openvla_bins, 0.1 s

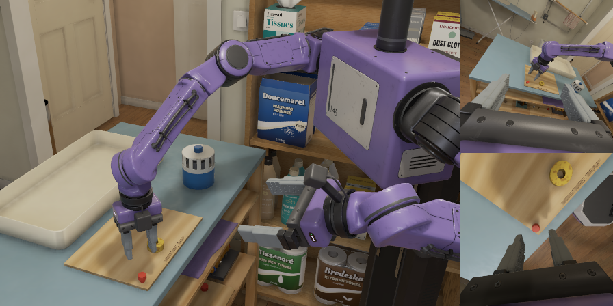R -199 212 1110, -2 88 47, 89 -20 42, 44. L 52 89 786, -79 3 61, 46 -64 62, 94. Base. Camera 805, 2 -89 -46

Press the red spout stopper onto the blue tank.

128 128 128 128 128 128 121 128 128 128 128 128 128 255 128 128 128
